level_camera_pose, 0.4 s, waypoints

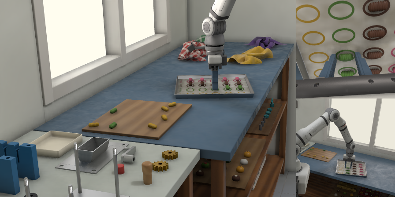R 233 467 1705, 1 100 -1, 10 1 100, 41. Base. Camera 490, -1 29 96, 100 5 0
R558617676501600499510501600041 B500500500

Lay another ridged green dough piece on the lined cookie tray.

R549606670500600500513500599041
